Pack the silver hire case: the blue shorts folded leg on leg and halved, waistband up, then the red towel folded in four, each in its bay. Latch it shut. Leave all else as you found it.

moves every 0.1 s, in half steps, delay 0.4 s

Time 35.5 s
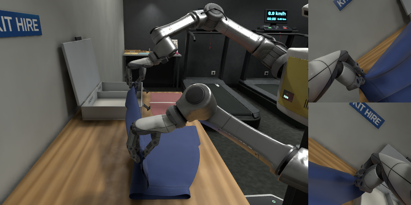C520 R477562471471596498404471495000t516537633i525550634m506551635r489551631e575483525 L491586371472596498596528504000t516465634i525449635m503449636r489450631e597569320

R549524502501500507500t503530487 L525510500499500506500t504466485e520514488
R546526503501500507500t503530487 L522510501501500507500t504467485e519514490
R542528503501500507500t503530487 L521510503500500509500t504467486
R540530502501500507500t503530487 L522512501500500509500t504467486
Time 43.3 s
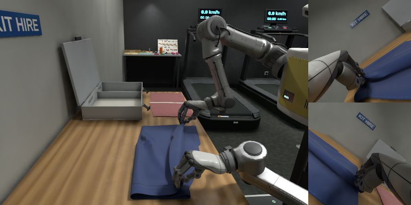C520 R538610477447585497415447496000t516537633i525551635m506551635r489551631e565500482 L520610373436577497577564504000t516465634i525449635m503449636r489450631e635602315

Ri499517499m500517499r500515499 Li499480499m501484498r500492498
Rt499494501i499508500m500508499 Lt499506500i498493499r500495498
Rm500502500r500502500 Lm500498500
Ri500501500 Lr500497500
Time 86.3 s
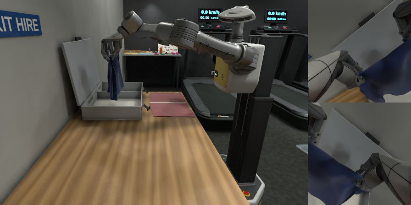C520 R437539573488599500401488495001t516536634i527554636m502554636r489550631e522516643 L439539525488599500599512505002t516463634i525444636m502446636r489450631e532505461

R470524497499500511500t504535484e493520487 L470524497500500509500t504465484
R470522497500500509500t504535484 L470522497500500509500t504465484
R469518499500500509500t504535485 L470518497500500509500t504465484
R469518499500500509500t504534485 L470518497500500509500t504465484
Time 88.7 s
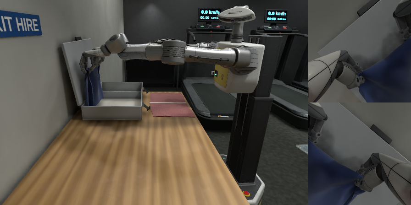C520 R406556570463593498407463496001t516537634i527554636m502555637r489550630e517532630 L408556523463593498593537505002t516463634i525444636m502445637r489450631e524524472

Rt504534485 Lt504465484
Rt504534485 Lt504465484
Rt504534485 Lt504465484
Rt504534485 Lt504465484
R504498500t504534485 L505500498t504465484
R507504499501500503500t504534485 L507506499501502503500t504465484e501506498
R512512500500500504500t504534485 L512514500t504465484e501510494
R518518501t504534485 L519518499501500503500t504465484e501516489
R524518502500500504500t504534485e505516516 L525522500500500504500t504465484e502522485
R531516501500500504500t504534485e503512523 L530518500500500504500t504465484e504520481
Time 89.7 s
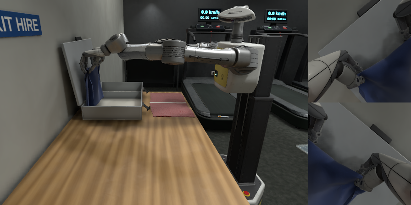C520 R406556571463593498407463496001t516537634i527554636m502555637r489550631e517532631 L409556523463593498593537505002t516463634i525444636m502445637r489450631e525524472

R534510501498500503500t504534485 L534512501500500504500t504465484e508512477
R536510502498500503500t504534485 L537510500t504465484
R536510502t504534485 L537510500499502502500t504465484
R535510503t504534485 L534510501t504465484
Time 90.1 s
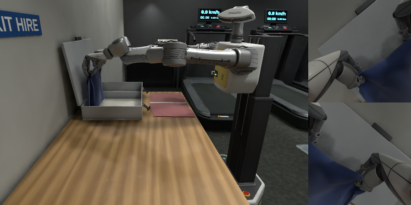C520 R409560571460592499408460496001t516537634i527554636m502555637r489550631e518535635 L412560523460592498592540504002t516463634i525444636m502445637r489450631e526526468

R534514501502500501500t504534485 L534514501500500500500t504465484
R533514502t504534485 L531516501t504465484
R531514501500500500500t504534485 L531516501t504465484
R531516501t504534485e505508512 L531516501t504465484
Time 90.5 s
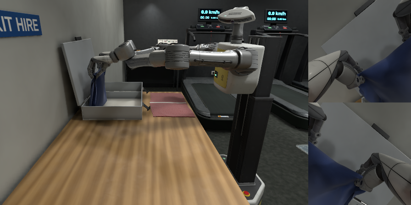C520 R416563571458591498410458496001t516537634i527554636m502555637r489550631e519538641 L419563523458591498590542504002t516463634i525444636m502445637r489450631e528528461

R531518501t504534485 L531516501t504465484
R531516501t504534485 L532516500t504465484
R531520501t504534485 L530520500t504465484
R529518502499500497500t504534485 L527518501501500498500t504465484
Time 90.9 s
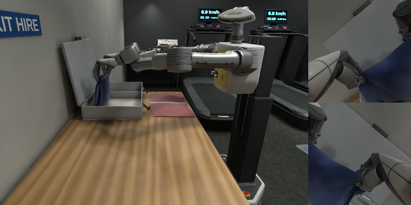C520 R423567571457590498410457496001t516537634i527554636m502555637r489550631e521541645 L425567523457590498590543504002t516463634i525444636m502445637r489450631e529530457

R527518501500500496500t504534485 L529520502500500496500t504465484
R527520501500500496500t504534485 L529520502500500496500t504465484
R527520501500500496500t504534485 L528520499500500496500t504465484e503504495
R527520501500500496500t504534485 L525520500500500496500t504465484
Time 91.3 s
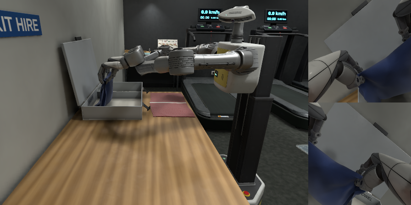C520 R430571571457590498410457496001t516537634i527554636m502555637r489550631e523543649 L432571524457590498590543504002t516463634i525444636m502445637r489450631e531532454

R526522503500500496500t504534485 L525522500500500496500t504465484
R524524502501500494500t504534485 L524524502501500494500t504465484
R522522501501500494500t504534485e503504504 L522522501500500496500t504465484
R521522500500500496500t504534485 L522522501500502496500t504465484
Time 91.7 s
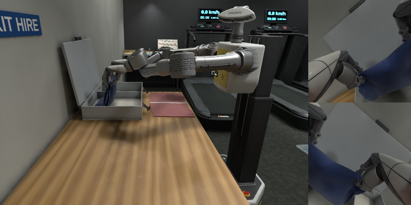C520 R435576572460591498409460496001t516537634i527554636m502555637r489550631e524546651 L437576524460592499592540504002t516463634i525444636m502445637r489450631e532534451

R520520502t504534485 L521520500500502496500t504465484
R516514500499500497500t504534485 L514514499499500497500t504465484
R511508501t504534485 L511508501t504465484
R506502501501500498500t504534485 L506504501t504465484
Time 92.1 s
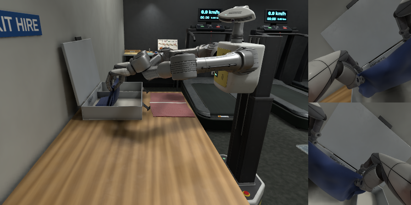C520 R440582572463593498407463496001t516537634i527554636m502555637r489550631e525547653 L442582524463593499593537505002t516463634i525444636m502445637r489450631e533536450

Rt504534485 Lt504465484
Rt504534485 Lt504465484
Rt504534485 Lt504465484
R502498501t504534485 Lt504465484
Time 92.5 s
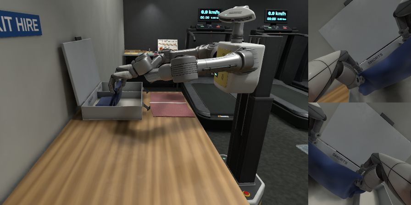C520 R443585572465594498406465496001t516537634i527554636m502555637r489550631e526549654 L445585524465594499594535504002t516463634i525444636m502445637r489450631e533538449

R506502501t504534485 L506500501501500498500t504465484
R509504500t504534485 L509504500t504465484
R511504501t504534484 L512504500498500499500t504465484
R511506501499500497500t504534484 L512504500498500499500t504465484
R511506501t504534485 L511504501t504465484
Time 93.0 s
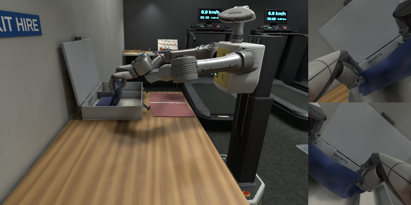C520 R443586572465594499406465496001t516537634i527554636m502555637r489550631e525549654 L445586524465594499594535504002t516463634i525444636m502445637r489450631e533538449

R509506500t504534485 L509506500501500498500t504465484
R511506501t504534485 L509506500t504465484e499496502
R512506500t504534484 L512504500t504465484e500498500
R511504501501500498500t504534484 L512504500t504465484
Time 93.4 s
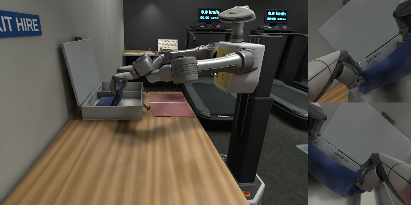C520 R445587572466594498406466496001t516537634i527554636m502555637r489550631e526550655 L447587524466594498594534504002t516463634i525444636m502445637r489450631e534539449

R509504500t504534485 L510506499499500497500t504465484
R509504500t504534485 L509506500t504465484
R511506501499500497500t504534485 L511506501t504465484
R511506501t504534484 L511506501t504465484
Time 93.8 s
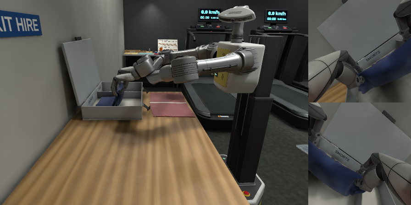C520 R447589572466594498406466496001t516537634i527554636m502555637r489550631e526551655 L449589525467594499594533504002t516463634i525444636m502445637r489450631e534538448

R509506500t504534484 L510504499t504465484
R509506500t504534485 L510506499501500498500t504465484
R511506501t504534485 L509506500t504465484
R511506501t504534484 L509506500t504465484
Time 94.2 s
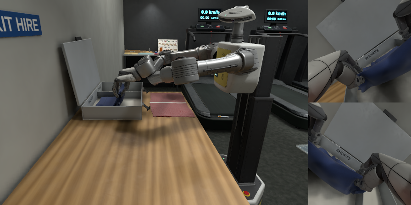C520 R448591572468595499405468496001t516537634i527554636m502555637r489550631e527552656 L451591525468595499595532504002t516463634i525444636m502445637r489450631e534539448

R509506500499500497500t504534484 L511506501498502499500t504465484
R509506500t504534485e500500500 L510506499t504465484
R509504500t504534485e500500500 L509504500501500498500t504465484
R509504500t504534484e499502497 L509504500t504465484
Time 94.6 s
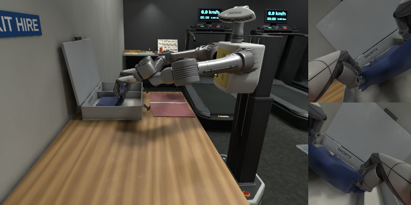C520 R450593572468595498405468496001t516537634i527554636m502555637r489550631e527554656 L452592525469595499595531505002t516463634i525444636m502445637r489450631e534541447

R511506501501500498500t504534484 L511506501t504465484
R511506501t504534484 L511506501499500497500t504465484
R509506500t504534485 L509506500t504465484
R509506500t504534485 L509506500t504465484
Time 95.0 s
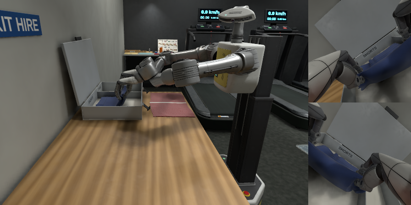C520 R452594572469595498405469496001t516537634i527554636m502555637r489550631e528554657 L454594525470595499595530504002t516463634i525444636m502445637r489450631e535541447

R510506499499500497500t504534484 L510506499t504465484
R509506500t504534484 L510506499t504465484
R509506500t504534484 L509506500501500498500t504465484
R511506501t504534485 L509506500t504465484
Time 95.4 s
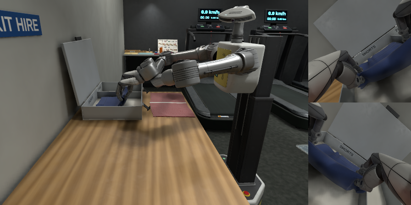C520 R453596573470595499405470496001t516537634i527554636m502555637r489550631e528555657 L456596525471596499596529504002t516463634i525444636m502445637r489450631e535542447

R511508501501500498500t504534485 L509506500499500497500t504465484
R509508500t504534484 L509506500t504465484
R509506500499500497500t504534484 L509506500t504465484
R509506500t504534484 L509506500t504465484
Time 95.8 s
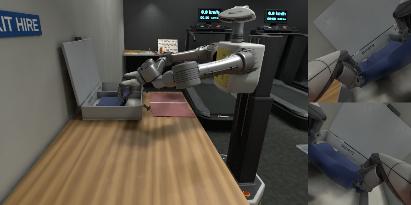C520 R455598572471596498404471496001t516537634i527554636m502555637r489550631e528556657 L457598525471596499596529504002t516463634i525444636m502445637r489450631e535543446

R509504500t504534485 L509506500501500498500t504465484
R509506500501500498500t504534485 L509506500t504465484
R509506500t504534484 L509506500499500497500t504465484e500500500
R509506500t504534484 L509508500t504465484e499500502
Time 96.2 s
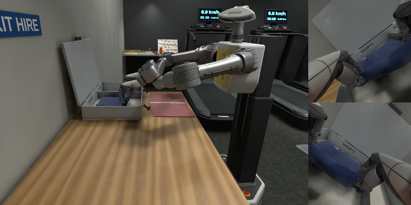C520 R457600573472596498404472496001t516537634i527554636m502555637r489550631e529557658 L459600525473596499596527504002t516463634i525444636m502445637r489450631e535544446

R508506502499500497500t504534484 L509506500t504465484e499502502
R509508500t504534484 L509506500501500498500t504465484e499502502
R509508500t504534484 L509508500t504465484
R509506500501500498500t504534484 L509508500499502497500t504465484
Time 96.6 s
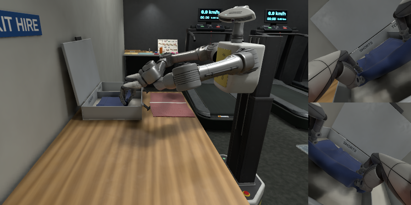C520 R458602573473596499404473496001t516537634i527554636m502555637r489550631e529558658 L461602525474597499596526505002t516463634i525444636m502445637r489450631e536545446

R507506499t504534484 L509506500t504465484
R507506499499500497500t504534485 L507506499t504465484
R509508500t504534484 L507508499501500498500t504465484
R509506500t504534484 L509508500t504465484
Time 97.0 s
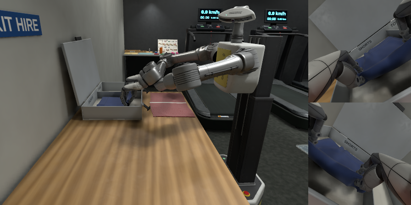C520 R460604573475597498403475496001t516537634i527554636m502555637r489550631e530559658 L462604525475597499597525505002t516463634i525444636m502445637r489450631e536545446

R507506499501500498500t504535484e497498496 L509506500501500498500t504465484
R507508499t504535484e497498496 L507506499499500497500t504465484
R506508501499500497500t504534484 L506508501499500497500t504465484
R508508502t504534484 L506508501t504465484
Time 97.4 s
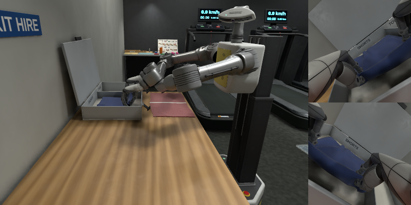C520 R461606573476597498403476496001t516537634i527554636m502555637r489550631e530560658 L463606525477597499597524504002t516463634i525444636m502445637r489450631e536546446

R508508502501500498500t504534484 L507508499501500498500t504465484
R507508499501500498500t504535484 L509508500t504465484
R505506498499500497500t504535484 L507506499499500497500t504465484
R504504500t504535484 Lt504465484
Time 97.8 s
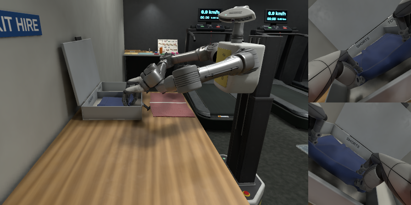C520 R462608573478597498403478496001t516537634i527554636m502555637r489550631e530560659 L465608525478598499597522504002t516463634i525444636m502445637r489450631e536547446

Rt504535484 Lt504465484
R502500501t504535484 Lt504465484
Rt504535484 Lt504465484
Rt504535484 Lt504465484
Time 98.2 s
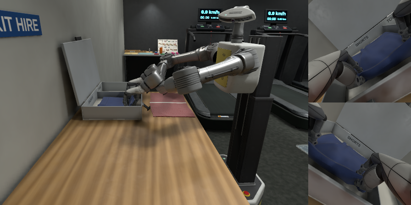C520 R463610573479598499402479495001t516537634i527554636m502555637r489550631e531561659 L466610525479598499598521504002t516463634i525444636m502445637r489450631e536549446

Rt504535484 Lt504465484
Rt504535484 L502500501t504465484
Rt504535484 Lt504465484
Rt504535484 Lt504465484
Rt504535484 Lt504465484
Rt504535484 Lt504465484
Rt504534485 L502500501t504465485
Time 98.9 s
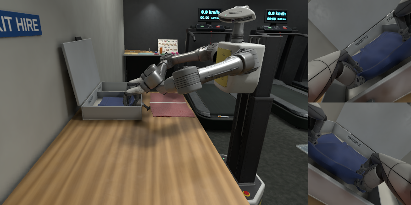C520 R463610573479598498402479495001t516537634i527554636m502555637r489550631e531561659 L466610525480598499598520504002t516463634i525444636m502445637r489450631e536549446

Rt503526490i495486494m504492495r500505500 Lt503473489i497516493m504508495r500495501
Rt500506497i499505499m504505497r500520503 Lt500493496i500497499m504494498r500486502
Rt498489500i498521500m503517499r500522501 Lt498511500i500482500m502479500r500474501
Rt497484500i498522500m502517499r500518499 Lt497516500i497478499m501477500r500480500
Rt497483500i499519499m501516499r500508498 Lt497517501i498481499m501484499r500491499
Rt498490500i498508500m501509500r500507499 Lt499507500i499492499m501495499r500494499
Rt500499500i499502500 Lt500501500i500499500
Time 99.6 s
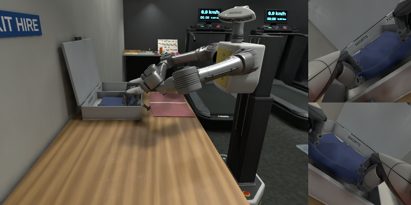C520 R463610573479598498402479496005t516537633i528558636m505560636r488563633e531561659 L466611525480598499598520504006t517462633i527440636m506440636r489440632e536549446

Rm500501500
Rt501503500i500499500 Lt500499500
Lt500499500
R502496501502502497500 L503496499501500498500
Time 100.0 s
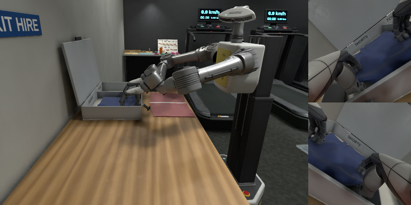C520 R463611573479598498402479495043t513519634i525580635m507578635r488578631e531561659 L466611525480598499598520504042t514479634i525420635m506421635r489423631e536549446

R502492501502502492500 L503492499501500494500
R501490498501500489500 L500490500501500489500
R501490498501500489500 L500490500501500489500
R503490499501500489500 L502490501501500489500
R502490501501500489500 L501490498500500488500
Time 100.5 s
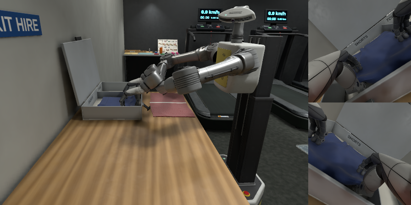C520 R463610573480598499402480496040t514522634i525579636m507579635r488579631e530561658 L466610525481598499598520504040t514478634i525421635m506421635r489421631e536549446

R500490500501500489500 L501490498499500490500
R500490500500500488500 L500490500500500491500
R500492500500500488500 L500490500501500489500e492480509
R502492501500500491500 L502490501500500488500
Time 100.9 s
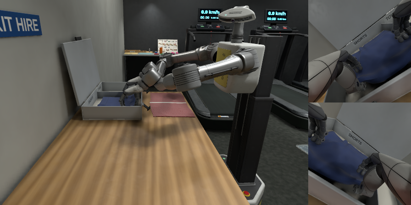C520 R464609573488599500401488496040t514522634i525579636m507579635r488579631e529558657 L466609525488599500599512504040t514477634i525421635m506421635r489421631e536546446

R502492501501500494500 L502492501499500493500
hold
L503498499
hold
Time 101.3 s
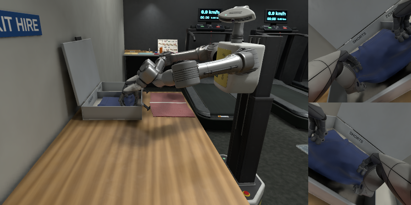C520 R464608573497600500400497496040t514522634i525579636m507579635r488579631e528555656 L466608525497600500600503504040t514477634i525421635m506421635r489421631e535542447

hold
hold
R503486499t500499500i500502500m500502500r500502500 L502486501t500501500i500499500m500499500r500499500
R503472499t499496500i500505500m500505500r500505500e497484501 L503472499t499505500i500495500m500496500r500495500
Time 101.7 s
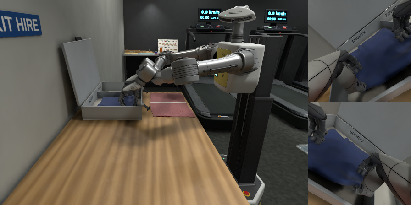C520 R464607573500600501400500496040t514522634i525579636m507579635r488579631e527554656 L466607525500600500600500504040t514477634i525421635m506421635r489421631e534540448

R504458500t499493500i500507500m500507500r500507500e496472503 L504458500t499507500i500493500m500493500r500493500
R507450499e496470503 L507450499
R509446500499500502500e498474503 L508448498
R511448504t500499500e498472503 L509448496
R514450508 L514450492
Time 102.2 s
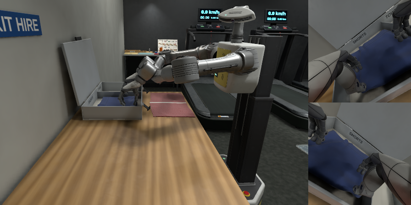C520 R464603573500600500400500496046t514520634i525582636m507582635r488583631e527552656 L466603525500600500600500504046t514480634i525418635m506418635r489417631e534538448

R516452512 L518452487
R520454513 L521454482
R524458518 L524458477
R526464524 L528464474
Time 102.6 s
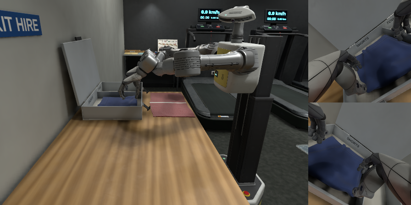C520 R466592573499600500400499496054t513515634i525586636m507586635r488587631e527545657 L468592525500600500600500504054t513484634i525414635m507414635r489414631e535532446

R529470530 L532470472
R528476536 L531474469e525478472
R528480541 L531480469
R527484542 L531484469
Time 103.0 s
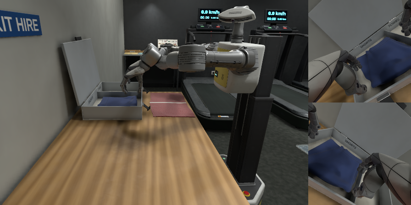C520 R470583577499600500400499496054t513515634i525586636m507586635r488587631e528540661 L473583520500600500600500504054t513484634i525414635m506414635r489414631e539526441

R526488544 L529488468
R524492543 L526492471
R522494538 L524494474
R516496529 L519496478
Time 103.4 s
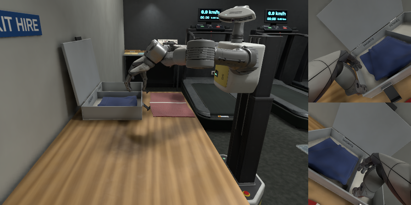C520 R476578585499600500400499496054t513515634i525586636m507586635r488587631e533536669 L479578514499600500600501504054t513484634i525414635m506414635r489414631e545521435

R512498520 L515498485
R508498511
R503498504
hold
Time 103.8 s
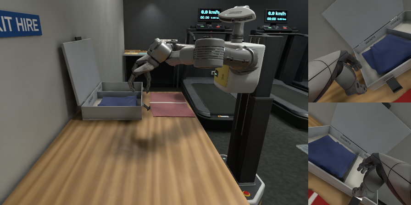C520 R481576594499600500400499496054t513515634i525586636m507586635r488587631e540534678 L484576507500600500600500504054t513484634i525414635m506414635r489414631e551520428

hold
B499500500
B493497500
B481491500
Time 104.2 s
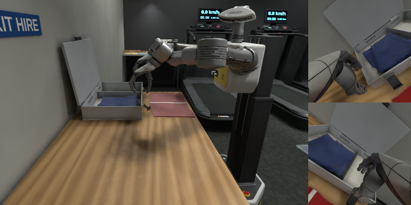C520 R481576596499600500400499496054t513515634i525586636m507586635r488587631e542534680 L486576506500600500600500504054t513484634i525414635m506414635r489414631e553520427

L508494502 B468485501
B458480501
B451477501
B448476501
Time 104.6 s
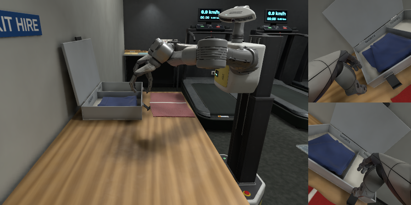C520 R483577596500600500400500496054t513515634i525586636m507586635r488587631e543534681 L487577507500600500600500504054t513484634i525414635m506414635r489414631e554520427

B450476501
B456479501
B464483501
B476489500
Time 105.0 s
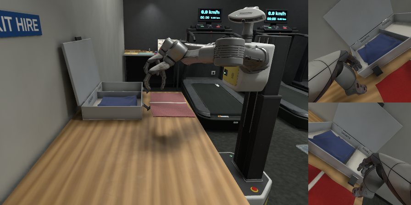C520 R503576607499600500400499496054t513515634i525586636m507586635r488587631e560533689 L507576517500600500600500505054t513484634i525414635m506414635r489414631e571519436

B489495500
hold
hold
hold
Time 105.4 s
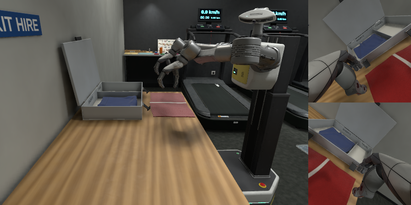C520 R520576616499600500400499495054t513515634i525586636m507586635r488587631e579534699 L525576526500600500600500505054t513484634i525414635m506414635r489414631e590520446

hold
hold
hold
hold
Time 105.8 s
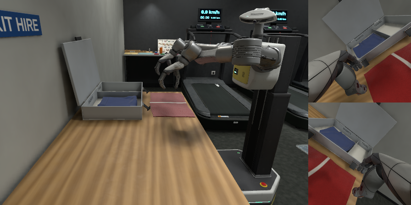C520 R520577616500600500400500495054t513515634i525586636m507586635r488587631e581534700 L525577526500600500600500505054t513484634i525414635m506414635r489414631e593520447

R506512501 L505512498
R515526502 L513526498
R520542502 L518542496
R521554503 L518554496
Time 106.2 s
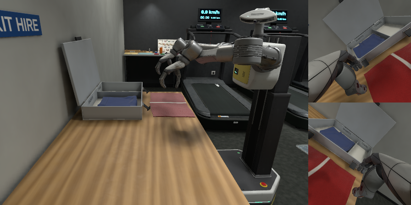C520 R521576616499600500400499495054t513515634i525586636m507586635r488587631e581534701 L526576526500600500600500505054t513484634i525414635m506414635r489414631e593520447

R519558504 L515560497
R517560503 L515560497
R513560501 L514560496e500538496
R512558500 L511560497e497532501
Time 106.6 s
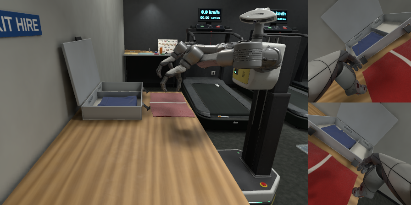C520 R524584616499600500400499495054t513515634i525586636m507586635r488587631e582537701 L528583526500600500600500505054t513484634i525414635m506414635r489414631e594523446

R509560500499500497500e503524499 L507560499e496538503
R506560501e504534497 L505560498
R503556499e505542496 L505556498
R504552500e505538496 L504552500
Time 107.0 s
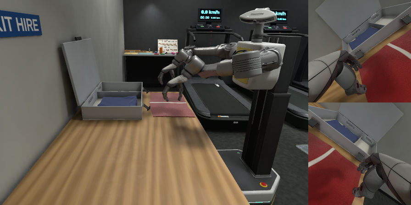C520 R527597617499600500400499495054t513515634i525586636m507586635r488587631e584546703 L531597525500600500600500505054t513484634i525414635m506414635r489414631e594532445

R503540502e503528495 L503540499
R502526501e502518497 L503526499
R503512499 L503512499
hold
